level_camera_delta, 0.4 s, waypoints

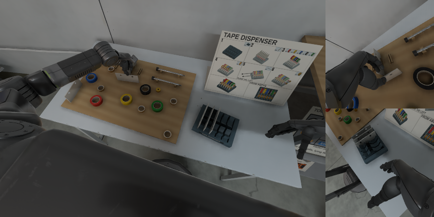R 446 534 140, -48 66 -58, -29 51 81, 96, tips 15 -12 123, 21 106 124, 4 106 125, -13 107 122, -28 104 102. L -185 576 544, 0 100 0, -17 0 -99, 21, tips 15 -29 125, 24 -65 126, 6 -65 126, -10 -40 66, -21 -39 59. Base. Head 19 61. Camera 674, 0 88 48, 100 0 0

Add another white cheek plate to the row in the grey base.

R500500500t500500500i500500500m500500500r500500500l500500500 L500506499500500500492t500494500i500507500m500506500r500500500l500500499 B500500500
